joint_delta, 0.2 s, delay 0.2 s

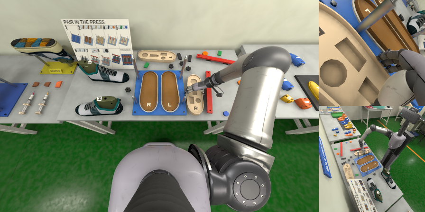R joints 111 23 -6 79 -137 54 37, 476 -234 822, 1 2 -100, 6 100 2, 81, tips 13 -22 97, 18 97 100, 3 90 105, -10 89 102. Torso joints 794. Base. Head 0 66. Camera 111 -2 1443, 41 0 -91, 0 -100 0

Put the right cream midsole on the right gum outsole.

R531495488522497505506500t499515506i500491503m500492502r500498501 B500500500 E500500
